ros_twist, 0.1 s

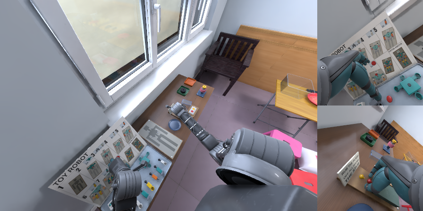R 344 -572 29, -1 1 -100, 0 -100 -1, 12, tips 15 28 124, 15 67 126, 6 43 73, -10 40 66. L 389 -17 179, 0 0 -100, -100 0 0, 96, tips 15 12 123, 21 -106 124, 4 -106 125, -13 -107 122. Base. Camera 202 -61 812, 34 -49 -80, -82 -57 0

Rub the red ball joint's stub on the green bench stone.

right_twist: {linear: {x: -0.014, y: 0.002, z: 0.010}, angular: {x: 0.00, y: 0.00, z: 0.00}}
right_gripper: {position: 0.012}
right_thumb: {thumb_x: 0.000, thumb_y: 0.000, thumb_z: 0.000}
right_index: {index_x: 0.000, index_y: 0.000, index_z: 0.000}
right_middle: {middle_x: 0.000, middle_y: 0.000, middle_z: 0.000}
right_ring: {ring_x: 0.000, ring_y: 0.000, ring_z: 0.000}
left_twist: {linear: {x: 0.000, y: 0.000, z: 0.000}, angular: {x: 0.00, y: 0.00, z: 0.00}}
left_gripper: {position: 0.096}
left_thumb: {thumb_x: 0.000, thumb_y: 0.000, thumb_z: 0.000}
left_index: {index_x: 0.000, index_y: 0.000, index_z: 0.000}
left_middle: {middle_x: 0.000, middle_y: 0.000, middle_z: 0.000}
left_ring: {ring_x: 0.000, ring_y: 0.000, ring_z: 0.000}
cmd_vel: {linear: {x: 0.000, y: 0.000}, angular: {z: 0.00}}
